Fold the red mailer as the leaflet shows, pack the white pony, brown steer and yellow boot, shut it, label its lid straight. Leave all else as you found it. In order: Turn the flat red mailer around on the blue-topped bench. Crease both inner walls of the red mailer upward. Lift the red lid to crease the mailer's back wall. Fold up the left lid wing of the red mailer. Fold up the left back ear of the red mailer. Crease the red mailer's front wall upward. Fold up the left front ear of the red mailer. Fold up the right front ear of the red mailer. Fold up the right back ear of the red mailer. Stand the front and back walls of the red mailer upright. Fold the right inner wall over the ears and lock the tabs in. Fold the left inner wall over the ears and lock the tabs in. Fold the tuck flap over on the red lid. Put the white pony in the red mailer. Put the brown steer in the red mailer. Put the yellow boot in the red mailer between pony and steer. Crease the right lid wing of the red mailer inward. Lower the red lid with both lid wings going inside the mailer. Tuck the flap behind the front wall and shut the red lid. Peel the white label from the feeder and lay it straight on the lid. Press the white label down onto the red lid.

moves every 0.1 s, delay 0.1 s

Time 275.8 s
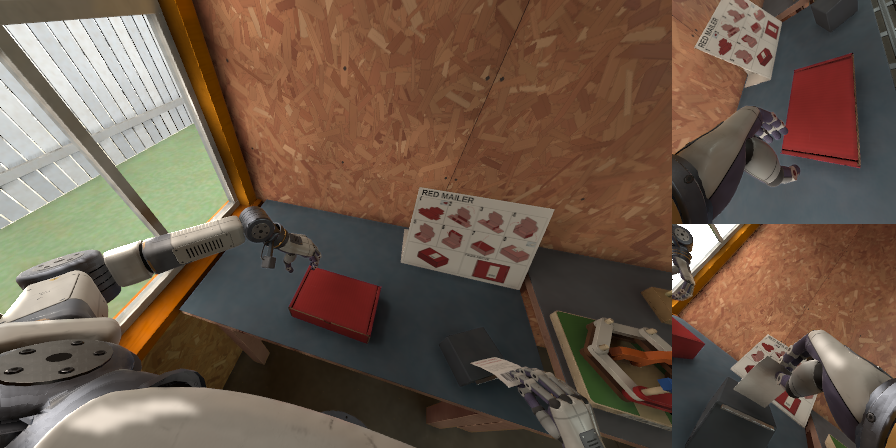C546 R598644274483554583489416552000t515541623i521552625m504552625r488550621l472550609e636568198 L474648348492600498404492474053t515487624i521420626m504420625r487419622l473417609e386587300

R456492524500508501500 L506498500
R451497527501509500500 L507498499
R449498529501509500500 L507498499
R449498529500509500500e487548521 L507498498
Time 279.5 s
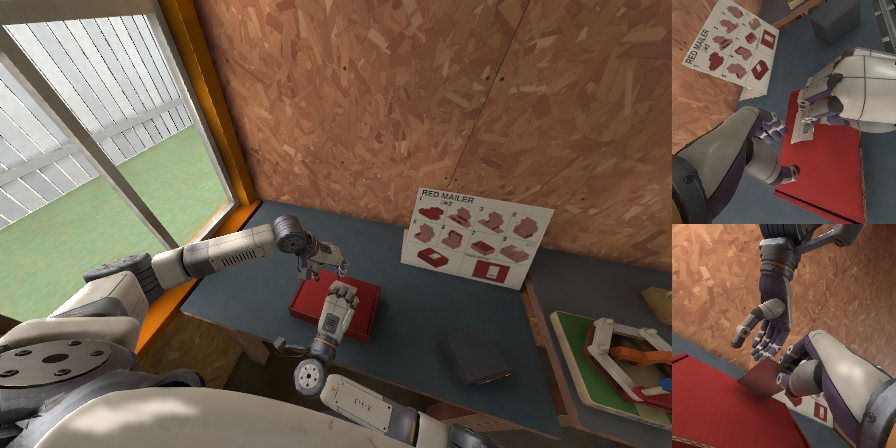C546 R504651327532553579520415549000t515541623i521552625m504552625r488549621l472550609e558635241 L495650340492600498404491474053t515487624i521420626m504420625r487419622l473417609e400598306

R496519489 L513527485e509512496
R497517492 L509525488
R498513495 L503519496
R499511497 L500516500
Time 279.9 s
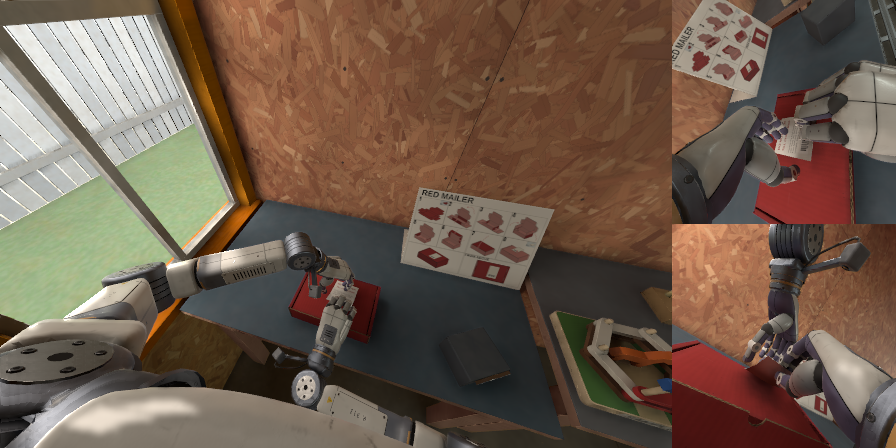C546 R502658323532553579520415549000t515541623i521552625m504552625r488549621l472550609e556635238 L500660335492600498404491474053t515487624i521420626m504420625r487419622l473417609e403603305

R499509497 L499515500
R500506498 L500510500
hold
Ri500493497m500495498r500499500l500499500
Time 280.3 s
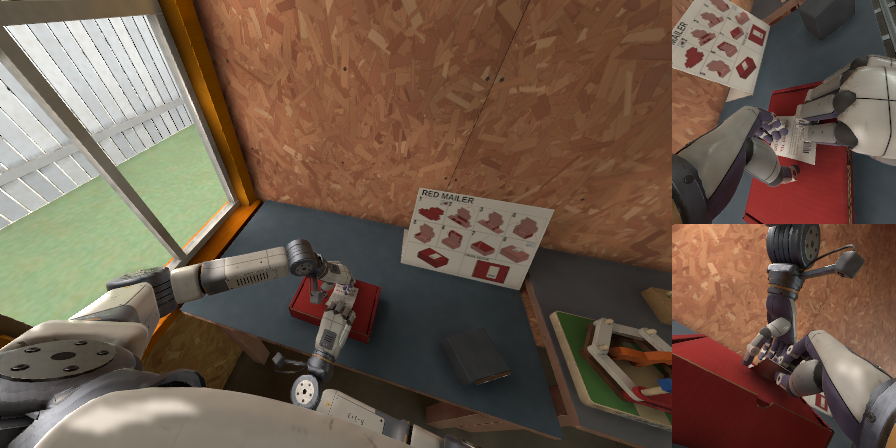C546 R502662322532553579520415549000t515541623i521552624m504552625r488549621l472550609e555636238 L500665335492600498404492474051t515487624i521421625m504421625r487419622l473417609e404605304

hold
Lm500498500
Li500498500
Lm500497501
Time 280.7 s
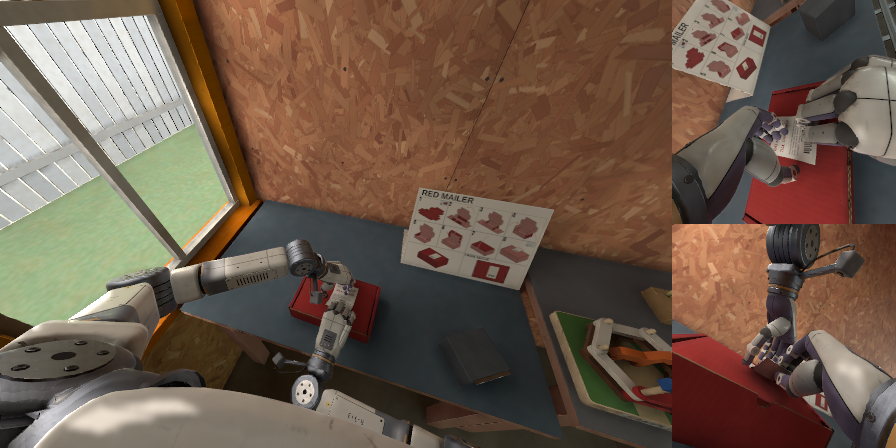C546 R502662322532553579520415549000t515541623i521552624m504552626r488548621l472550609e555636238 L501665335493600498404493474051t515487624i521421625m504421625r487419622l473417609e404605304

R500500501
hold
Li500498500
Li500497500
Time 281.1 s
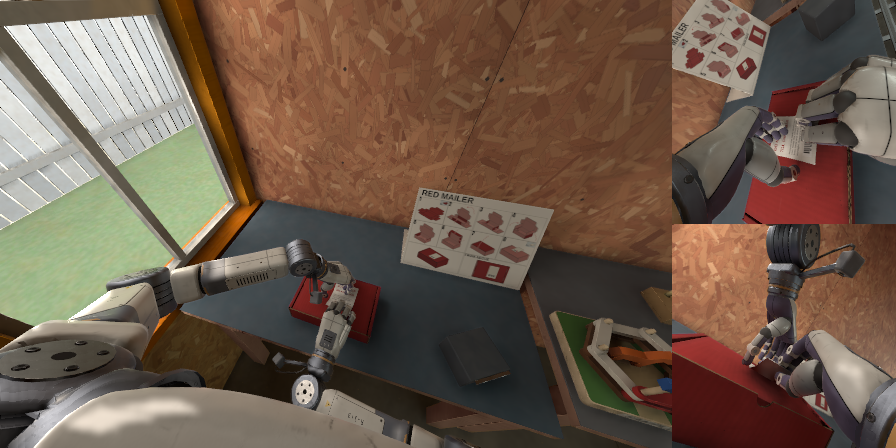C546 R502662322532553579520415549000t515541623i521552624m504552626r488548621l472549609e555636238 L501665335493600498404493474052t515487624i521421625m504420625r487419622l473417609e404605304

hold
hold
Rt501504499i499496499m500498499 Lm501497501
Rt501500500i500500501m500499500
Rt500498500i500502500m500502500r500502500l500502500
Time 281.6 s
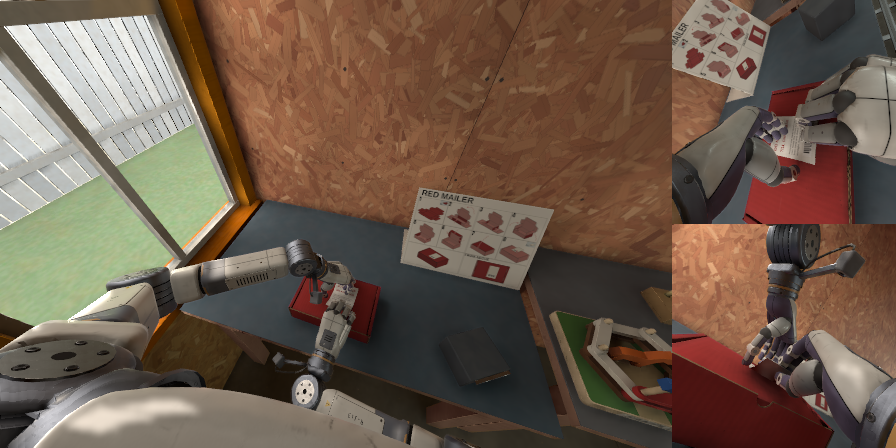C546 R502662322532553579520415549000t515540623i521552625m504552626r488548621l472549609e554636238 L500665335493600498404493474052t515487624i521420625m504420625r487419622l473417609e404605304

Rt500496500i501504500m500504500r500505500l500505500 Li500498501
Rt500492500i500509499m500511499r500513500l500514501
Rt500490501i500508501m500509500l500512500
Rt500490501i500506501r500509500l500506499 Lm500497501
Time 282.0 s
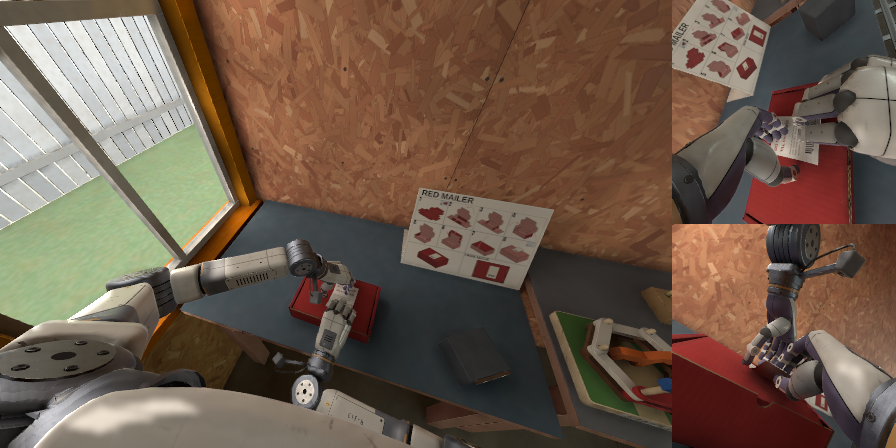C546 R502662322532553579520415549009t515534623i521558624m504559625r488557621l472559610e555636238 L500665335493600498404493474052t515487624i521420626m505420625r487419622l473417609e404605304

Rt500492501l501504499
Lm499497501
Ri500501500
Rl500501500
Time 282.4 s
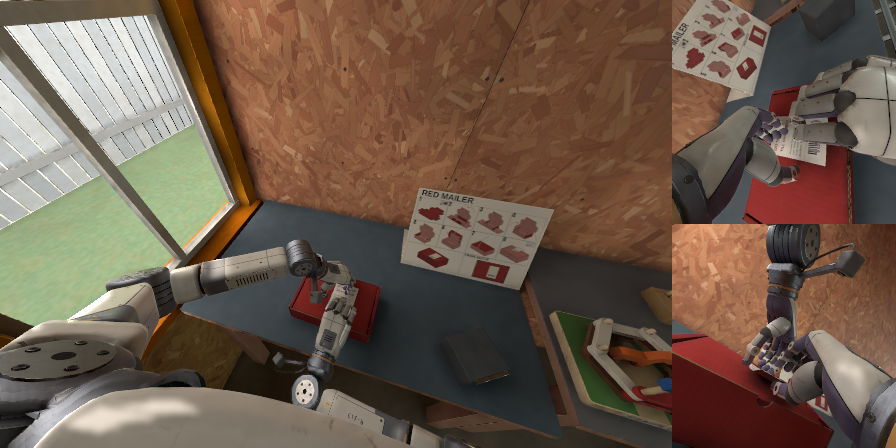C546 R502662322532553579520415549022t515525624i521562626m504563626r488563621l473565609e555636238 L500665335493600498404493474052t515487624i521420626m504419625r487419622l473417609e404605304

Rt500501500
Li500497500
Rt500502500
Rt500502500
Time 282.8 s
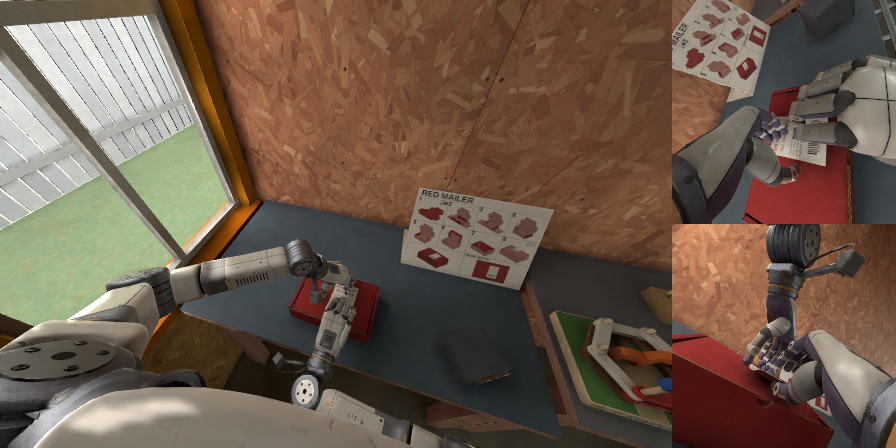C546 R502662322532553579520415549022t515526624i521562626m504563626r488563621l473565609e555636238 L500665335493600498404493474053t515487624i521420626m504419625r487419622l473417609e404605304

Rt500503500
R500500498
R499500495
R498501493t500501500
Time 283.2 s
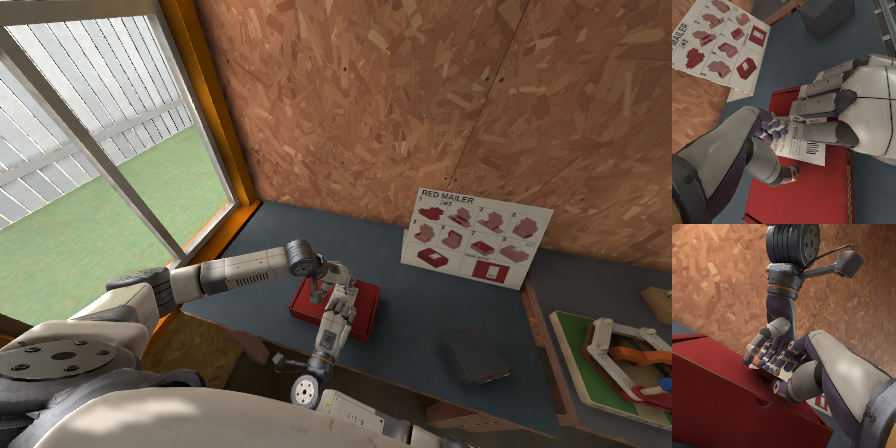C546 R502662322532553579520415549019t515528625i521562626m504563626r488563621l473565609e555636238 L501665335493600498404493474053t515487624i521420626m504419625r487419622l473417609e404605304

R497500492t500501500
R496500490 Li500497499
R495499488 L498504501
R495500487
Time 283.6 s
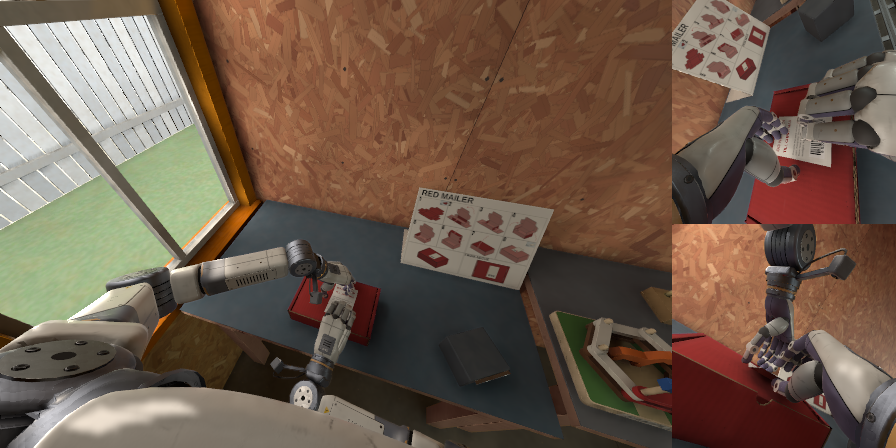C546 R501662319532553579520415549018t516529625i521562626m504563626r488563621l473565609e554636236 L501665335493600498404493474053t515487624i521419625m504420625r487419622l473417609e404605304

R494500485 Li500499500
R494500485 Li500500501
R494500485t499500499 Lm499495502
R496500490 Lm499495502
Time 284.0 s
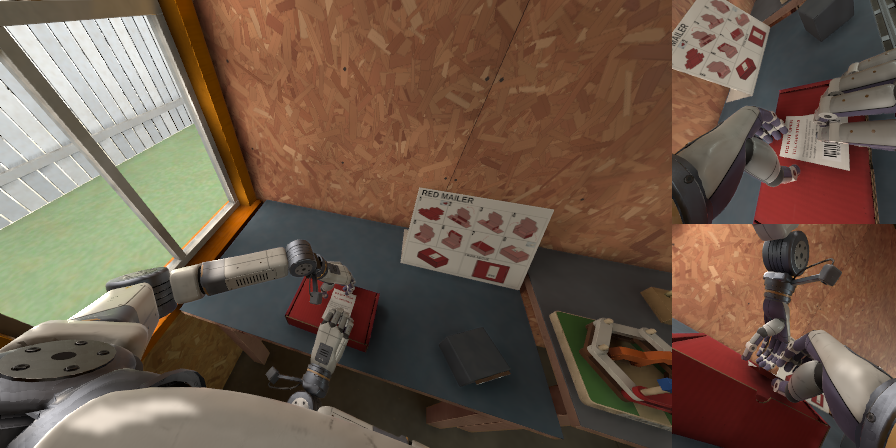C546 R500662314532553579520415549018t516529625i521562626m504563626r488563621l473565609e554636233 L500665335493600498404493474052t515487624i521419625m504421625r487419622l473417609e404605304

Rt499501500
R500500501t500502500 Li499500500
hold
Rt500501500 Lm500496501
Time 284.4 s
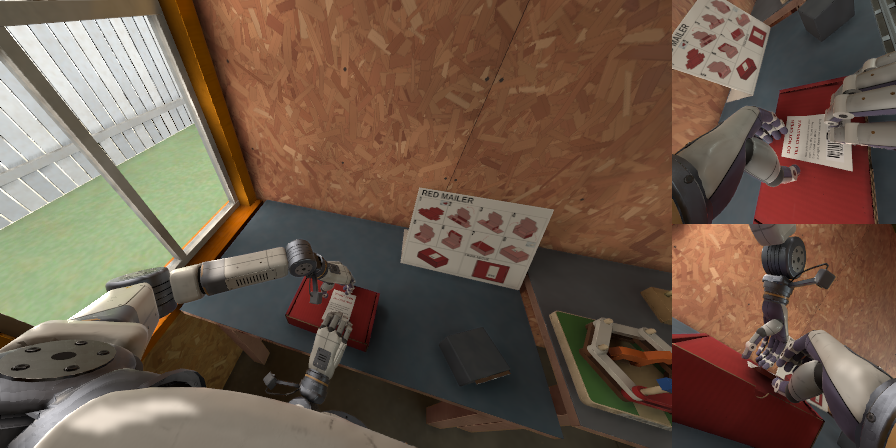C546 R499662312532553579520415549017t515530624i521562626m504563626r488563621l473565609e553637232 L501665335493600498404493474053t515487624i521419625m504420626r487419622l473417609e404605304

hold
L498499501i500501500
L499490501
L496487492500500498500
L492492476502500492500m500501499
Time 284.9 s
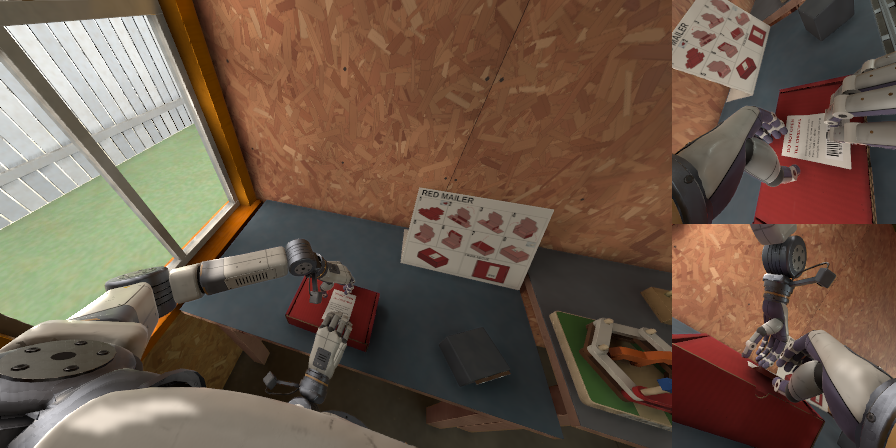C546 R498662312532553579520415549016t515531624i521562626m504563626r488563621l473565609e553637232 L500664335492600498404492474054t515487624i521419625m504417627r487419622l473417609e404604304

L489503470503500490500m500503499
L493510481
L498513495
L501513501m500501500
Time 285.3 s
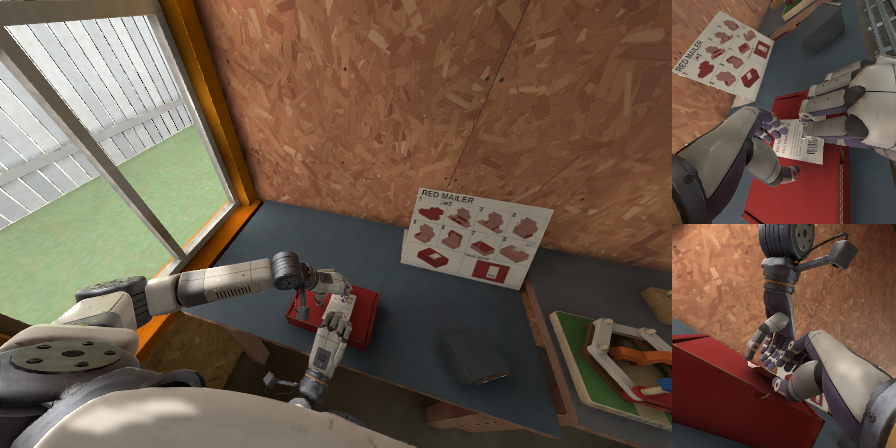C545 R499662312532553579520415549016t515531624i521562626m504563626r488563621l473565609e554637232 L498663327502600501404502474053t515487624i521420625m504419626r487419622l473417609e396603297

R501501500e501500503 L501509501
R499500496 L499504500500500500500
R497500493
R497500493 L498504500
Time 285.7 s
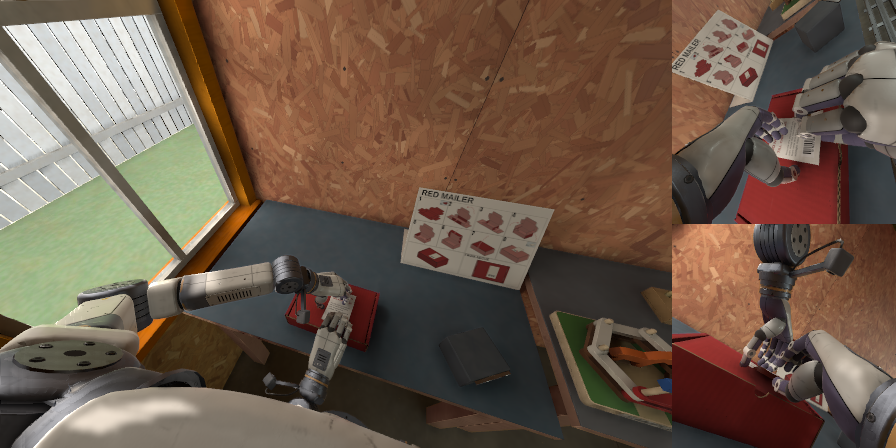C546 R498662311532553579520415549016t515531624i521562626m504563626r488563621l473565609e553637232 L498666327503600501404503474052t515487624i521420625m504421625r487419622l473417609e396604296

R497500491
R496500488
R496501488 L499504500m501499500
R497501493 Lt501500500
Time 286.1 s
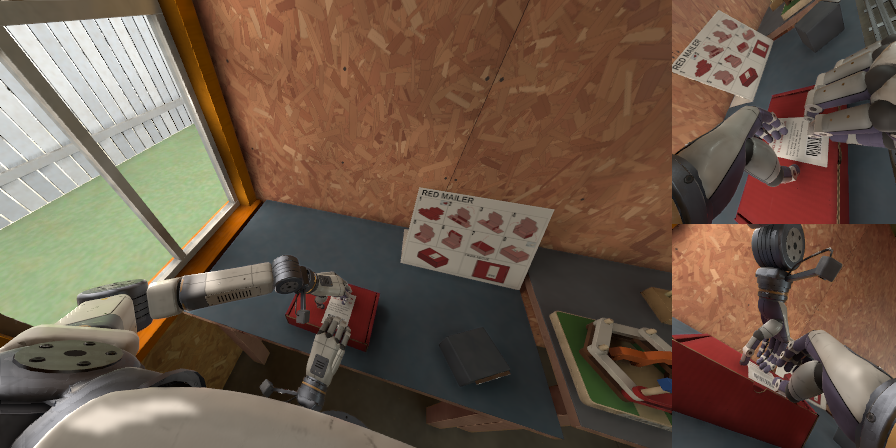C546 R497662307532553579520415549016t515531624i521562626m504563626r488563621l473565609e553637230 L498666327503600501404503474052t515487624i521420625m504420625r487419622l473417609e396604296

hold
hold
Lm500499501
R502498500t500494500i500506500m500506500r500506500l500506500 L499502500
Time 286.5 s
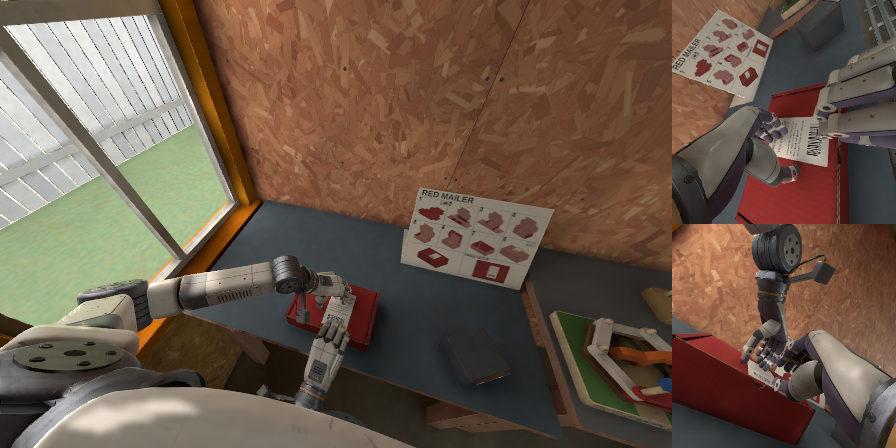C546 R496662305532553579520415549016t515531624i521562626m504563626r488563621l473565609e553637229 L498666327503600501404503474052t515486624i521420625m504420625r487419622l473417609e396604297

R514486496499500500500t500482500i500518500m500518500r500518500l500513500 L499493500
R528475491t500473500i500527500m500523500r500525501l499525499 L498484497499500501500t501501501
R540472486497500501500m500518500 L496483486498500506500
R545477484495500502500m500512500r500512500l500512499e549495486 L494490474497500511500t499500500m500501500
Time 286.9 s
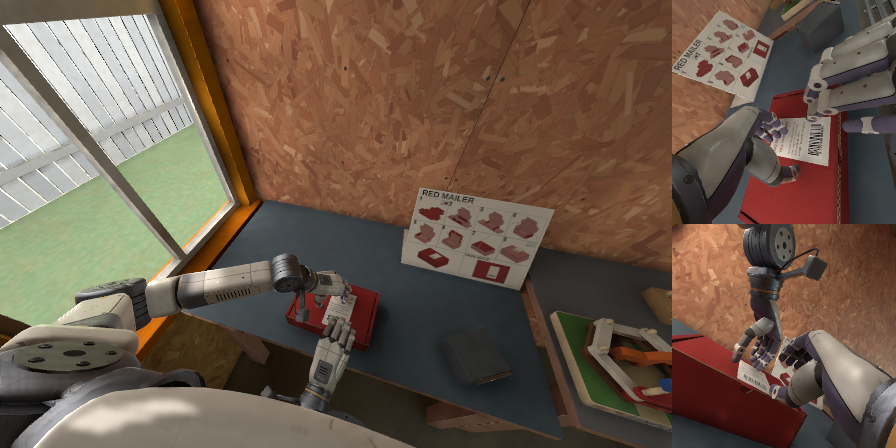C546 R501657303532554578520416550049t515515625i521580626m504579626r488580622l472580610e559637227 L497663327502600501404502474053t515487624i521420625m504419626r487419622l473417609e396603296

R547481483493500503500e550492485 L495501478497500509500
R548483483493501503500l501501500e549489484 L497510490
R548484483493501502500 L499514499
R548484484493501502500 L500513501
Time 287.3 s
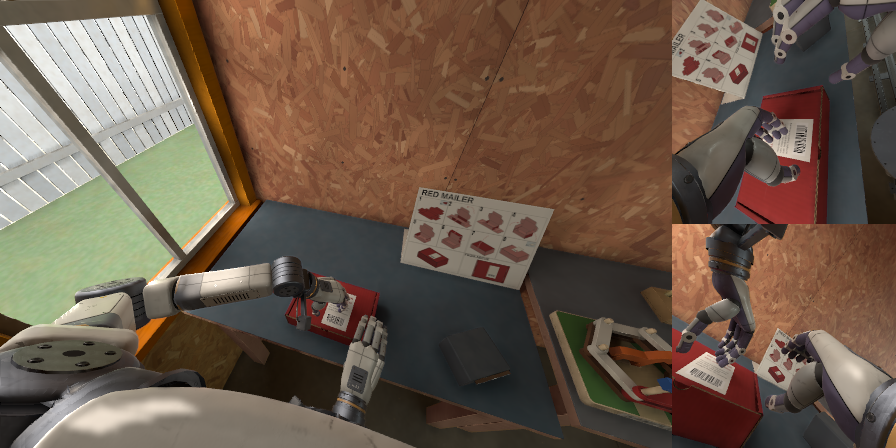C546 R519649297529562573523421557072t515503624i521591626m504590626r488591622l472592608e578634221 L495662319492600498404492474052t515487625i521420625m504419626r487419622l473417609e395603297

R548483484493500503500 L500508501
R544484484493500503500e544476484 L500502500
R529490489 L499492499500500501500
R512496497 L498483497
